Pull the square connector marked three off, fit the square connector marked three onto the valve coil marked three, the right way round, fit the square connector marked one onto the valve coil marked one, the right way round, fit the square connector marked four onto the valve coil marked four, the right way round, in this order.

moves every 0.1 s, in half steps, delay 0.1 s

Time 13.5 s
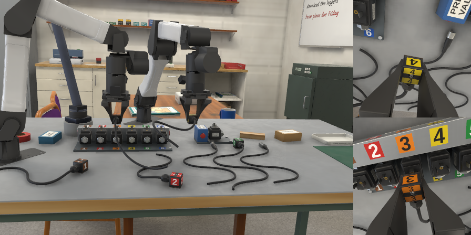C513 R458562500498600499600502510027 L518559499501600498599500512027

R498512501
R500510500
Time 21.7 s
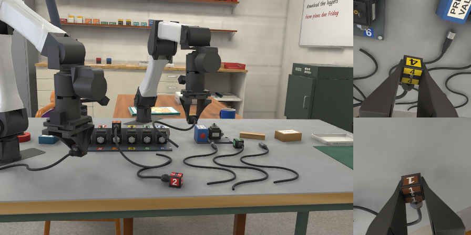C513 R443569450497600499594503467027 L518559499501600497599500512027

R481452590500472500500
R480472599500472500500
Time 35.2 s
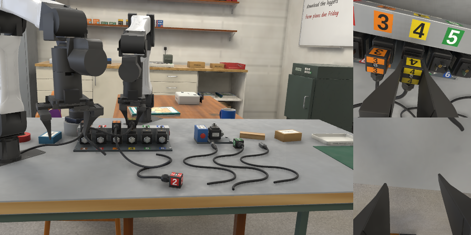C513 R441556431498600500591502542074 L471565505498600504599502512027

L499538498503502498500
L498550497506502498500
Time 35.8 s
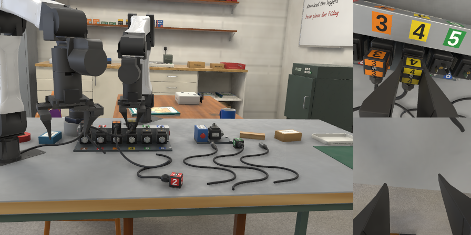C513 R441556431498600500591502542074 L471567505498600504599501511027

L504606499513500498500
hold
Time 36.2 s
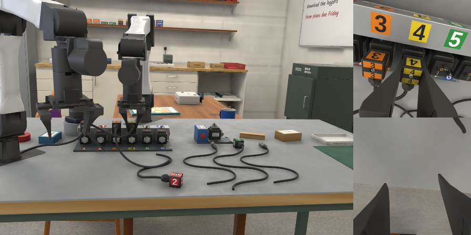C513 R441556431498600500591502542074 L471568505499600503599501512027

L503554500507500500500
L498530501504500499500
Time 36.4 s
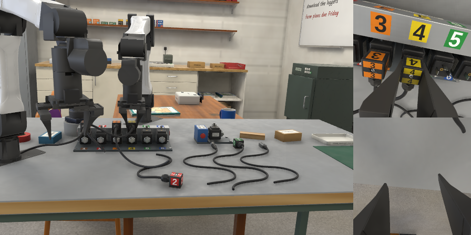C513 R441556431498600500591502542074 L471568505498600503599501512027

L497508502503500500500
L498488504500500500500
L495472506498500501500
L498468504
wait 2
L497484502
L497496500500500500514
L497498500
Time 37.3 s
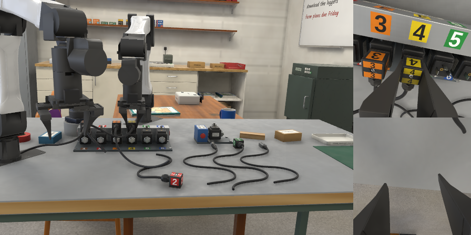C513 R441556431498600500591502542074 L471567506498600503599502512027

hold
hold
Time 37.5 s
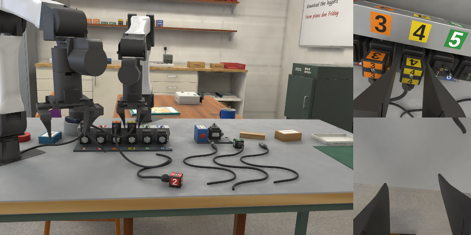C513 R441556431498600500591502542074 L471568505498600503599501512041

L497494502
L501482502
L504468502498498501500
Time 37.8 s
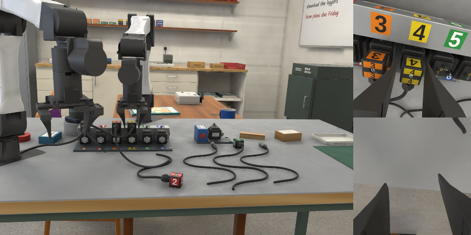C513 R441556431498600500591502542074 L471567505498600503599501511041

L504452509498496501500
L512442523498490501525
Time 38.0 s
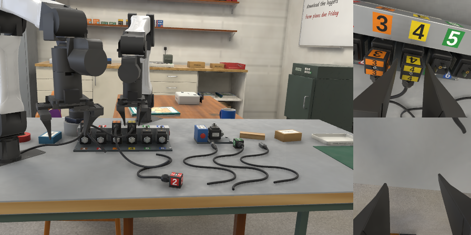C513 R441556431498600500591502542074 L471565506498600503599502512041

L526444553498478501500
L537454582497464500529
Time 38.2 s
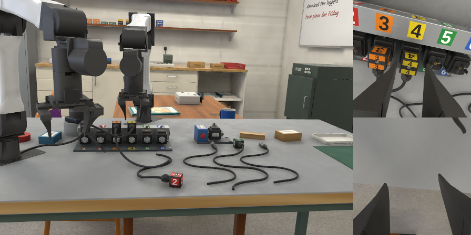C513 R441556431498600500591502542074 L472560508498600503599502515046

L541470594500458500500
L535484589501462502500
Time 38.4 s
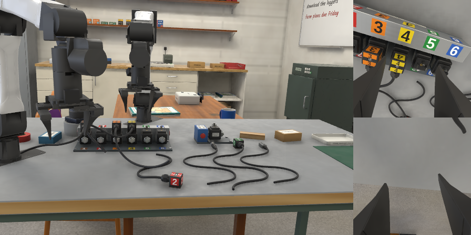C513 R441556431498600500591502542074 L476555515498600502597502526075

L525492571501474502500
L515494551501486502500
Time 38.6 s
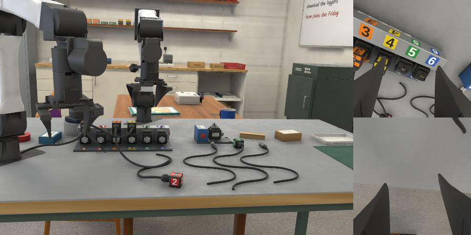C513 R441556431498600500591502542074 L480553523497600501592502539075

L508496529
hold
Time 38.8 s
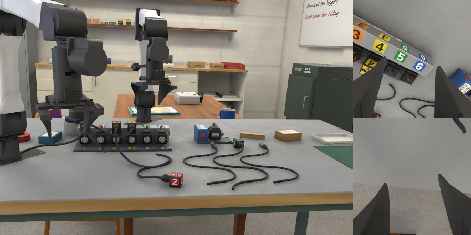C513 R441556431498600500591502542074 L482553529497600501590502544075

hold
hold
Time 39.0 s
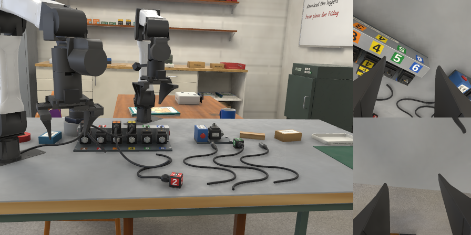C513 R441556431498600500591502542074 L483553530497600501590502544075

hold
hold
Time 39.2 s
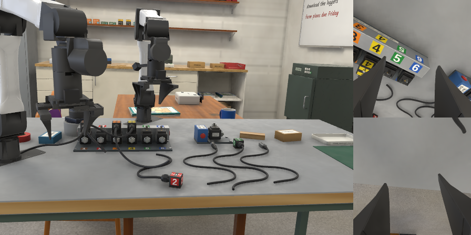C513 R441556431498600500591502542074 L483553530497600501590502545075

hold
hold
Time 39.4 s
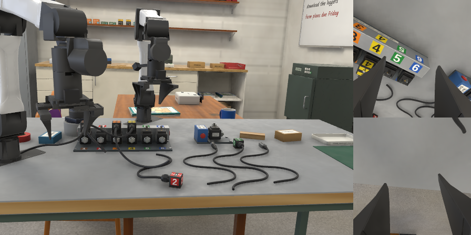C513 R441556431498600500591502542074 L483553530497600502590502545075

hold
hold
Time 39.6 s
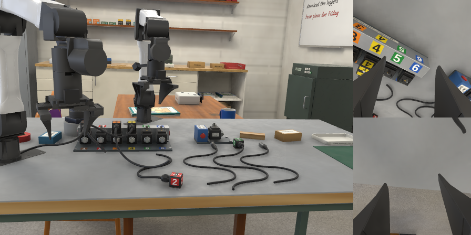C513 R441556431498600500591502542074 L483553530497600502590502545075

hold
hold
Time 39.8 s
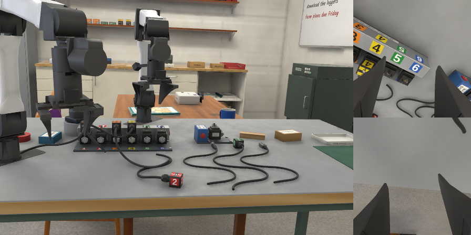C513 R441556431498600500591502542074 L483553530497600502590502545075

done
